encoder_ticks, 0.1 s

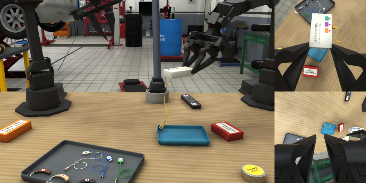R joints 44 -10 88 14 85 35, 281 -186 305, 3 37 -93, -18 92 36, 18. L joints 52 8 89 11 49 159, 349 49 213, 22 -53 -82, -93 -37 -1, 43. Camera 1089 -145 374, -96 5 -29, 5 100 0
2549,1933,3054,2212,3019,2444,18,2642,2136,3065,2176,2611,3855,43

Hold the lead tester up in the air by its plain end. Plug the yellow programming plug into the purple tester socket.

2549,1933,3054,2212,3019,2444,18,2642,2148,3129,2190,2536,3835,33
